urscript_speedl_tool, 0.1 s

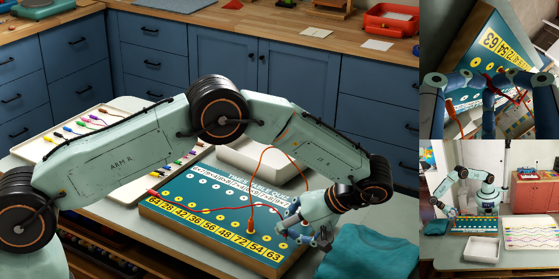R 151 788 985, -60 73 32, -65 -68 34, 12, tips 0 -13 132, 13 6 132, -13 6 132. Base. Camera 1669, -1 49 87, 100 2 0

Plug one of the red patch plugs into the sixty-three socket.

speedl(in_tool([0.018, 0.000, 0.010, -0.20, 0.01, -0.01]), a=5)
rq_move(255)
set_thumb([0.000, 0.000, 0.000])
set_index([0.000, 0.000, 0.000])
set_middle([0.010, 0.010, 0.000])
set_base([0.000, 0.000, 0.00])
